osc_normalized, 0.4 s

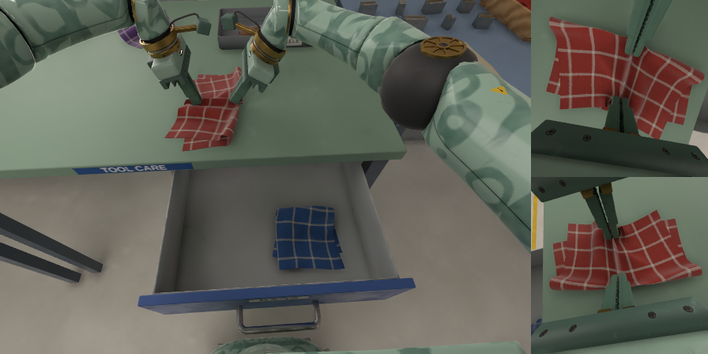R 663 40 887, -1 55 -84, 100 2 0, 2. L 663 134 887, 1 -24 -97, -100 -1 0, 3. Base. Head -3 56. Camera 176 -4 1269, 56 -3 -83, -5 -100 0

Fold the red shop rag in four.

[-0.002, -0.003, 0.137, 0.000, 0.000, 0.000, 0.98, 0.008, 0.006, 0.136, 0.000, 0.000, 0.000, 1.00, 0.000, 0.000, 0.000, 0.000, 0.000]
